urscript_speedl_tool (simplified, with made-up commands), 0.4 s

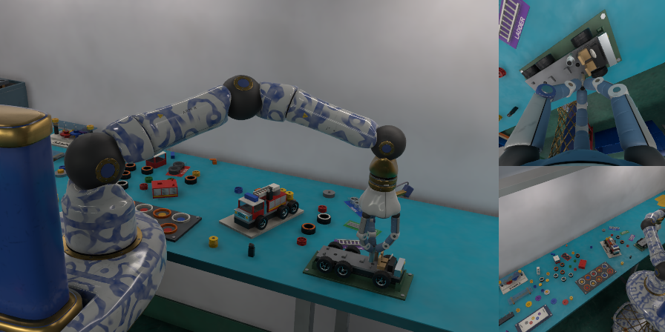R 300 654 1115, 0 100 2, 8 2 -100, 6, tips 0 -10 146, 10 6 146, -10 6 146. Base. Camera 757, 1 39 92, 100 -2 0

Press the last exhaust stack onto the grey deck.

speedl(in_tool([-0.001, -0.001, 0.016, -0.07, 0.08, 0.00]), a=5)
rq_move(255)
set_thumb([0.000, 0.000, 0.000])
set_index([0.000, 0.000, 0.000])
set_middle([0.000, 0.000, 0.000])
set_base([0.000, 0.000, 0.000])
